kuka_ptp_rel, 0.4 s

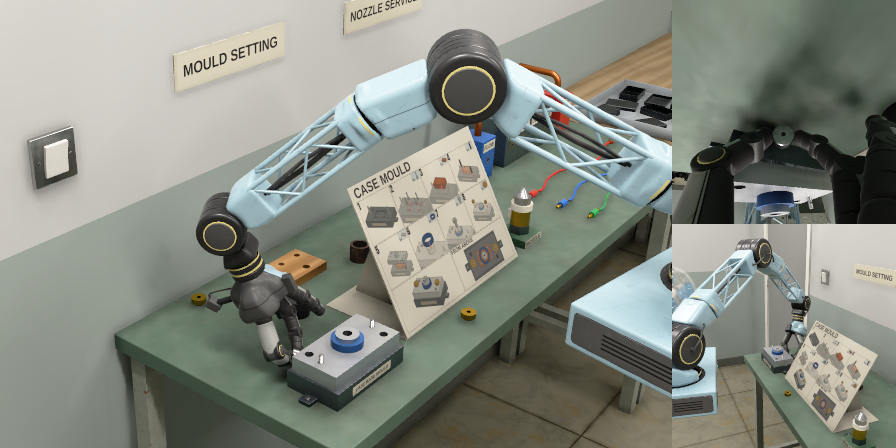R joints -49 56 -6 76 2 73 97, 553 493 28, -26 -32 -91, 62 -78 10, 24, tips 0 -26 176, 30 110 169, 0 22 178, -30 110 169. Torso joints 528. Base. Camera -574 1440 1023, 66 -61 -45, -67 -74 2

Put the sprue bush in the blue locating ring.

PTP_REL {A1 -0.27, A2 -1.35, A3 -0.23, A4 0.64, A5 -0.18, A6 0.35, A7 0.21}
GRIP(9.4)
SET_index({index_x 0.0, index_y -6.7, index_z 4.1})
SET_ring({ring_x 0.0, ring_y -6.5, ring_z 4.0})
